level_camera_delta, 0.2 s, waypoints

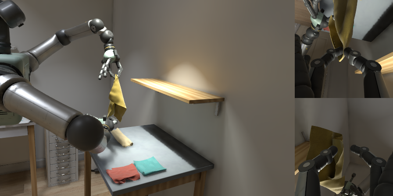R -197 381 1096, -10 -2 100, -100 0 -10, 24, tips 0 -22 145, 23 101 131, 0 20 147, -23 103 129. L -163 149 1147, 30 89 -36, 76 0 65, 0, tips 0 9 145, 23 -86 142, 0 -7 148, -23 -78 145. Base. Camera 560, 2 22 98, 100 -7 0

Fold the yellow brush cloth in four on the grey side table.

R499500510500499500499t500500500i500502498m500500500r500500500 L500500500t500473484i500500500m500541470r500500500 B500500500
